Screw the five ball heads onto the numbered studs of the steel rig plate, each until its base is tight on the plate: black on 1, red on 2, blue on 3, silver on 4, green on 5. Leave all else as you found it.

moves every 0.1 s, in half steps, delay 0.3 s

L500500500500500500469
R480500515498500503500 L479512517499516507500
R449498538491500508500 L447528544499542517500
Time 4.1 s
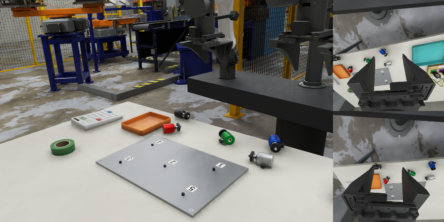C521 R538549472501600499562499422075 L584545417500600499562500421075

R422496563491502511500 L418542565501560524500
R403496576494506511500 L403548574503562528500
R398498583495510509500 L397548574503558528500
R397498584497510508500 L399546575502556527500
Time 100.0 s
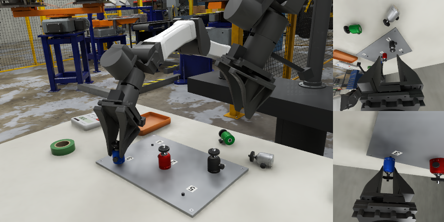C521 R468580396471560425595506468027 L538560397451586486524497403044

R492482481
hold
hold
hold
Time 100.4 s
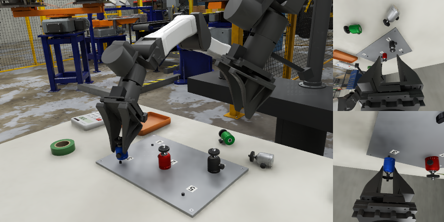C521 R469578398472561426595506468027 L538560397451586486524497403044

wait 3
R497486490495500506500
R499482494493500509500
R503502500
R504512501498498503500
R499502494
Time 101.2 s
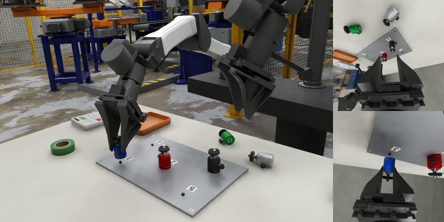C521 R468577397471559425594506468027 L538560397451586486524497403044

R503512500
R504514498
R501514496
R496514492
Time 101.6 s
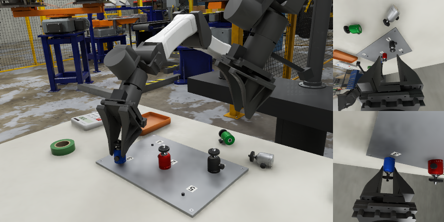C521 R468580397469557424594508468027 L538560397451586486524497403044

R496514489502500501500
R497512488
hold
hold
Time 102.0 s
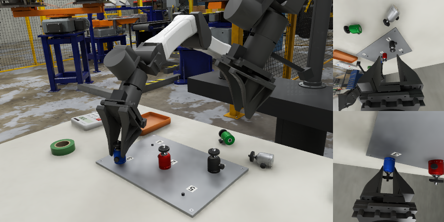C521 R468580397470558424594508468027 L538560397451586486524497403044

hold
hold
R495514493497522500500
R495518496498546496500
R494518501497558498500
